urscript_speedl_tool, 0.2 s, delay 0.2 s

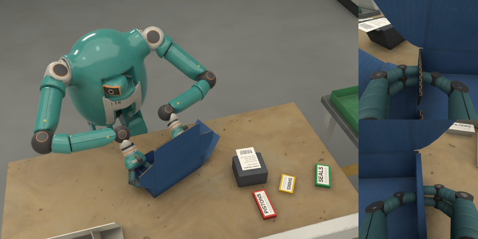R -201 1297 975, 40 74 -55, -78 -4 -62, 6, tips 0 -11 126, 12 13 128, -12 12 128. L 0 1284 1104, 52 50 -69, -79 -1 -61, 0, tips 0 9 129, 12 -6 130, -12 -6 130. Base. Camera 2180, -4 69 72, 100 5 0

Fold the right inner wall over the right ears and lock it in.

speedl(in_tool([-0.013, 0.019, 0.012, 0.00, 0.00, 0.00]), a=5) # right
rq_move(255) # right
set_thumb([0.000, 0.000, 0.000]) # right
set_index([0.000, 0.000, 0.000]) # right
set_middle([0.000, -0.005, 0.001]) # right
speedl(in_tool([0.000, 0.000, 0.000, 0.00, 0.00, 0.00]), a=5) # left
rq_move(255) # left
set_thumb([0.000, 0.000, 0.000]) # left
set_index([0.000, 0.000, 0.000]) # left
set_middle([0.000, 0.000, 0.000]) # left
set_base([0.000, 0.000, 0.00])
